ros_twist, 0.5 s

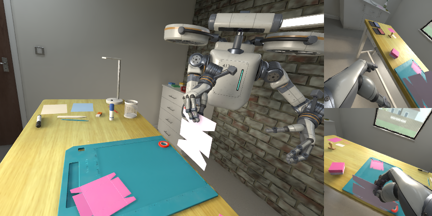R 427 -108 1085, 31 21 -93, 71 -70 8, 0, tips 16 41 124, 24 51 125, 7 51 125, -10 42 56, -22 42 51. L 372 183 1046, 19 -86 -48, -87 -38 33, 96, tips 15 12 123, 21 -106 124, 4 -106 125, -13 -107 122, -28 -104 102. Camera 976 -85 1272, -92 -26 -29, -31 94 12

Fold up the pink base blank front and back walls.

right_twist: {linear: {x: 0.012, y: 0.024, z: -0.004}, angular: {x: -0.06, y: -0.03, z: -0.01}}
right_gripper: {position: 0.000}
right_thumb: {thumb_x: 0.000, thumb_y: 0.000, thumb_z: 0.000}
right_index: {index_x: 0.000, index_y: 0.000, index_z: 0.000}
right_middle: {middle_x: 0.000, middle_y: 0.000, middle_z: 0.000}
right_ring: {ring_x: 0.000, ring_y: 0.000, ring_z: 0.000}
right_little: {little_x: 0.000, little_y: 0.000, little_z: 0.000}
left_twist: {linear: {x: 0.000, y: 0.000, z: 0.000}, angular: {x: 0.00, y: 0.00, z: 0.00}}
left_gripper: {position: 0.096}
left_thumb: {thumb_x: 0.000, thumb_y: 0.000, thumb_z: 0.000}
left_index: {index_x: 0.000, index_y: 0.000, index_z: 0.000}
left_middle: {middle_x: 0.000, middle_y: 0.000, middle_z: 0.000}
left_ring: {ring_x: 0.000, ring_y: 0.000, ring_z: 0.000}
left_little: {little_x: 0.000, little_y: 0.000, little_z: 0.000}
